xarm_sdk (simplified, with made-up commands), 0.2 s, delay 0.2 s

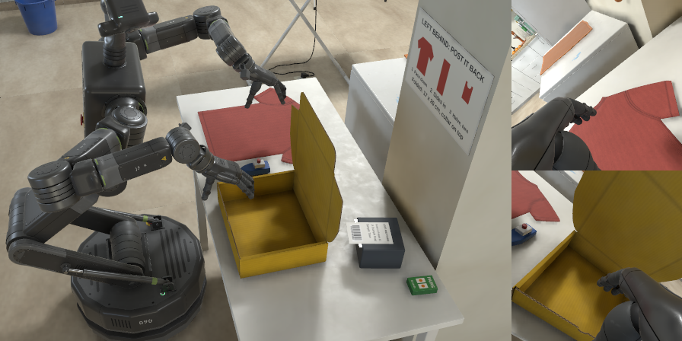R 290 -440 149, 0 0 -100, 100 0 0, 96, tips 15 -12 123, 21 106 124, 4 106 125, -13 107 122, -28 104 102. L 501 -49 143, 0 0 -100, -100 0 0, 96, tips 15 12 123, 21 -106 124, 4 -106 125, -13 -107 122, -28 -104 102. Base. Camera 94 -1519 1187, 19 73 -66, 97 -25 0
right.set_servo_cartesian([290.5, -439.7, 148.6, 180.0, -0.1, 90.0])
right.set_gripper_position(850)
right.move_thumb(14.9, -12.0, 123.1)
right.move_index(21.1, 105.6, 124.3)
right.move_middle(3.9, 106.3, 125.3)
right.move_ring(-12.6, 106.7, 121.6)
right.move_little(-28.2, 104.3, 102.2)
left.set_servo_cartesian([500.8, -49.3, 142.6, 179.9, 0.1, -89.9])
left.set_gripper_position(850)
left.move_thumb(15.1, 12.0, 123.1)
left.move_index(21.1, -105.7, 124.2)
left.move_middle(4.0, -106.2, 125.3)
left.move_ring(-12.5, -106.8, 121.6)
left.move_little(-28.1, -104.4, 102.2)
base.move(0.0, 0.0, 0.0)

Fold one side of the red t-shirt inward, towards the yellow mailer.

right.set_servo_cartesian([332.5, -384.6, 145.8, 180.0, -0.1, 94.7])
right.set_gripper_position(624)
right.move_thumb(15.1, 6.3, 124.3)
right.move_index(21.0, 87.6, 125.6)
right.move_middle(4.0, 89.8, 125.3)
right.move_ring(-12.5, 89.9, 121.7)
right.move_little(-27.2, 93.4, 107.9)
left.set_servo_cartesian([509.5, -10.0, 136.9, 179.9, 0.3, -99.1])
left.set_gripper_position(625)
left.move_thumb(15.3, -6.2, 124.3)
left.move_index(21.0, -87.8, 125.6)
left.move_middle(4.0, -89.8, 125.3)
left.move_ring(-12.5, -90.0, 121.6)
left.move_little(-27.7, -93.4, 107.9)
base.move(-0.2, -0.2, 0.0)
